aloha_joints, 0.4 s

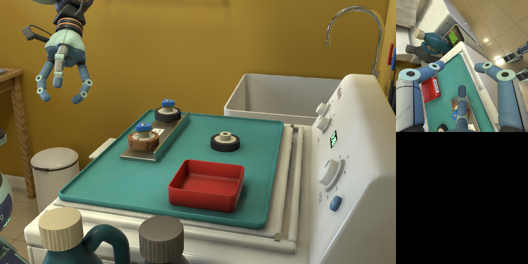R joints -36 -15 126 -47 86 -62, 274 -10 1104, 16 -69 -70, -32 63 -70, 62, tips 0 -46 147, 31 18 147, -31 18 147. Torso joints 196. Base. Camera 769 -815 1379, -21 90 -38, 97 23 1
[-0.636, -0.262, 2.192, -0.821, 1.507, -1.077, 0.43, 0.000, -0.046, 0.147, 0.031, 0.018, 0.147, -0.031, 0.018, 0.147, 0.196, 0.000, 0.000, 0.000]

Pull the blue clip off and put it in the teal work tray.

[-0.545, -0.285, 2.106, -0.636, 1.430, -0.775, 0.26, 0.000, -0.026, 0.147, 0.023, 0.013, 0.147, -0.023, 0.013, 0.147, 0.196, 0.000, 0.000, 0.000]
